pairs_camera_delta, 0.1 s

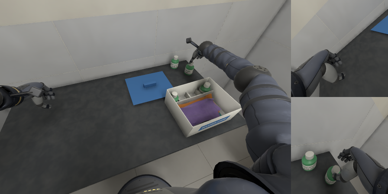R 336 -272 848, -14 36 92, 55 -74 38, 53, tips 15 13 125, 21 81 126, 4 81 125, -13 82 122, -27 84 110. L -400 19 497, -3 53 85, 20 83 -52, 28, tips 15 -25 124, 21 -68 125, 4 -68 126, -12 -69 122, -28 -71 109. Base. Head -15 50. Camera 605, 0 -64 -77

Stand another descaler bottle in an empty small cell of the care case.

R: position x=+0 y=+3 z=+3 rotation rx=+0.0 ry=+0.4 rz=-0.3 grip=-1 thumb thumb_x=+0 thumb_y=+0 thumb_z=+0 index index_x=+0 index_y=-1 index_z=+0 middle middle_x=+0 middle_y=-1 middle_z=+0 ring ring_x=+0 ring_y=+0 ring_z=+0 little little_x=+0 little_y=+0 little_z=+0 | L: position x=+0 y=+0 z=+0 grip=+1 thumb thumb_x=+0 thumb_y=+1 thumb_z=+1 index index_x=+0 index_y=+0 index_z=+0 ring ring_x=+0 ring_y=+0 ring_z=+0 little little_x=+0 little_y=+0 little_z=+0 | base forward=+0 left=+0 turn_left=+0.0
